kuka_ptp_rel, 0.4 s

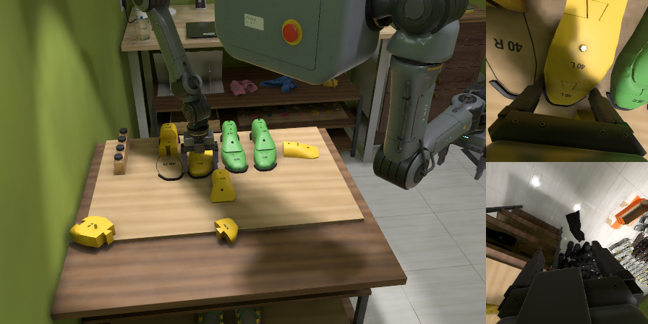R joints -1 0 4 101 1 -100 -5, 425 -276 162, 0 0 -100, 0 -100 0, 94. L joints 8 76 -96 107 -3 -31 -38, 58 405 36, 0 0 -100, 76 -65 0, 88. Torso joints 638. Base. Camera -768 -568 892, 61 57 -55, 68 -73 -1

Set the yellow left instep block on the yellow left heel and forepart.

R: PTP_REL {A1 0.01, A2 0.03, A3 0.07, A4 0.01, A5 -0.02, A6 -0.02, A7 -0.06}
L: PTP_REL {A1 0.05, A2 2.93, A3 0.60, A4 6.65, A5 -0.83, A6 -3.69, A7 1.21}
L: GRIP(84.3)
